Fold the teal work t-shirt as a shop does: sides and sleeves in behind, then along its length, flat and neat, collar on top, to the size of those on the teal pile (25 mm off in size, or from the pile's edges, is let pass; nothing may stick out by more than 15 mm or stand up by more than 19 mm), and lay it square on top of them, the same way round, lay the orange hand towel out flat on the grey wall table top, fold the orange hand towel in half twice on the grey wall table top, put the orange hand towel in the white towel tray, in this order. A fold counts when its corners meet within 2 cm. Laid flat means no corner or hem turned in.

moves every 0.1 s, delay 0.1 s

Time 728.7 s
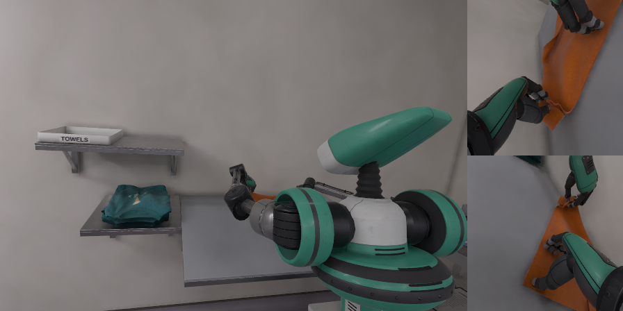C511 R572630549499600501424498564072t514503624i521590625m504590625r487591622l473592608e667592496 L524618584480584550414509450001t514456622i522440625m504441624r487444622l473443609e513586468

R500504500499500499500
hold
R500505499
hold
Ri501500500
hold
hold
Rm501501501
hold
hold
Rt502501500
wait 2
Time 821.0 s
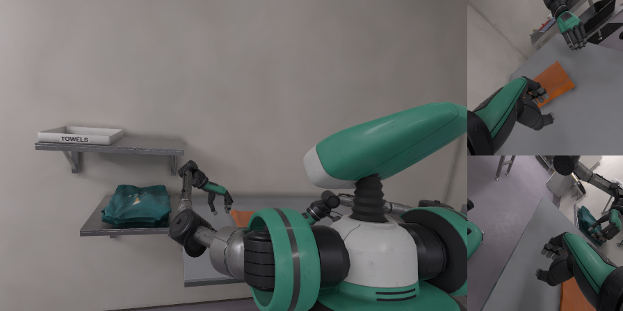C511 R563621462496599511401497487034t515523624i521571626m504571625r487572622l472573609e671577449 L496610499520598504404520479033t515477624i521429625m504429625r487429621l473426609e478592419

R466494491497497495500t500497500i500502500m500502500r500502500l500502500 L533509508500500503500i500498500l500498500
R466497491497497495500i500502500m500502500r500502500l500502500 L533511507499500503500t500503500i500498500m500498500r500498500l500498500
R466498492497497495500t500497500i500502500m500502500r500502500l500503500 L533511507499500503500i500498500m500498500r500498500l500498500
R466499492497497495500i500502500m500502500r500502500 L532512506500500503500t500503500i500498500m500498500r500498500l500498500
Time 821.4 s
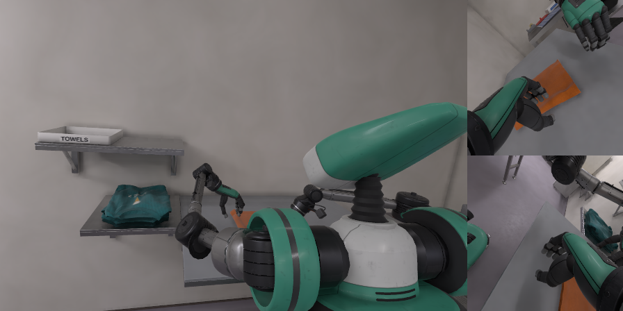C511 R550619458503600507402504483039t515520624i521573626m504574626r487574622l472576609e655574457 L509614503515599504404516478039t515480624i521426625m504426625r487426622l473424609e482594421

R468500492497497496500i500502500m500502500r500502500 L528511505500500502500m500498500r500498500
R473500493498498496500t501499500l500501500e467495506 L524510504500500502500i500499500
R481499495499499498500 L517507503l500499500
R488499497500499499500 L512505502500500501500
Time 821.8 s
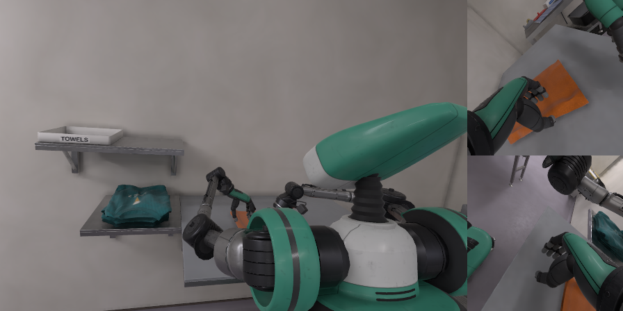C511 R537619454509600503403510478043t515518624i521576626m504576626r487576622l472578609e639573461 L520618505512599503403512478043t515482624i521424625m504424625r487424622l473422609e487596423

Rt500499500
R498500499500500500500
hold
hold
